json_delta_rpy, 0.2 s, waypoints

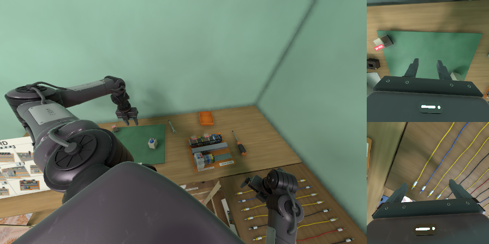R 431 -102 60, 0 0 -100, 0 -100 0, 110. L 266 655 116, 0 -1 -100, 71 -71 0, 48. Base. Head 43 48. Camera 111 58 714, 49 45 -75, 68 -73 0

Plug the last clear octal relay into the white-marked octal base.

{"right": {"position": {"x": 0.2, "y": -0.1, "z": -0.2}}, "left": {"position": {"x": -30.6, "y": 43.6, "z": -0.6}, "rotation": {"roll": 0.3, "pitch": -0.3, "yaw": 9.0}}, "base": {"forward": 0.1, "left": 0.0, "turn_left": 0.0}}
